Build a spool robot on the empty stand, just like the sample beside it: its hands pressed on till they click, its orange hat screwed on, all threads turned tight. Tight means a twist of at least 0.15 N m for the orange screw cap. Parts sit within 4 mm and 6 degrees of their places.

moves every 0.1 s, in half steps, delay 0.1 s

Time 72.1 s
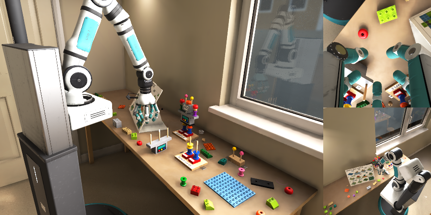C521 R479618526502600499590498545061t500462646i537488646m523531646r477531647l463488646e436468495

R408518592502488504500
R410518596502488501500
R412518597502488501500
R414518601503488502500
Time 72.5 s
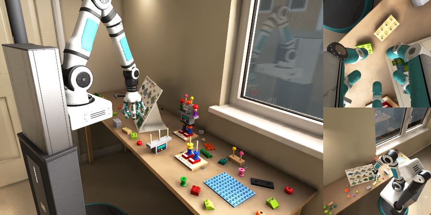C521 R459622546502600499585499553061t500462646i537488646m523531646r477531647l463488646e431470506

R417518604502488504500
R421518606501490503500
R424518608502490501500
R427518610503488502500
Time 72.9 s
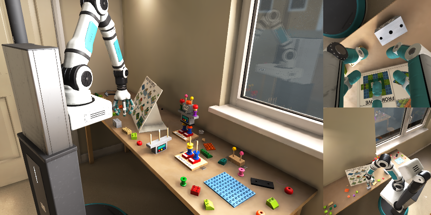C521 R440626569502600499580500560061t500462646i537488646m523531646r477531647l463488646e424475520

R431516612503488502500
R434516615501490503500
R436518616501490503500
R438518615502490501500
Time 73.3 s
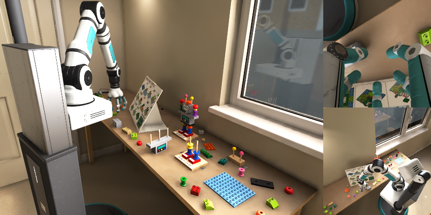C521 R424630593501600499575500566061t500462646i537488646m523531646r477531647l463488646e417485534

R438516615502490501500
R438516615502490501500
R441516615502492501500
R442516613503494502500
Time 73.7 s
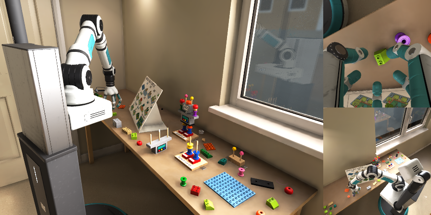C521 R410634619501600498570501572061t500462646i537488646m523531646r477531647l463488646e410499548

R445514605503494502500
R456510581
R472506553503496499500
R485502526
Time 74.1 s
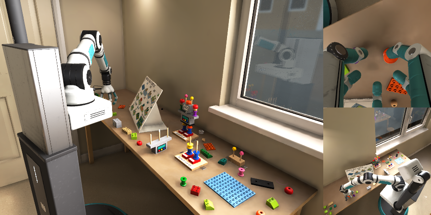C521 R399638642500600499567501575061t500462646i537488646m523531646r477531647l463488646e405518557

R496498507502500501500
hold
hold
hold
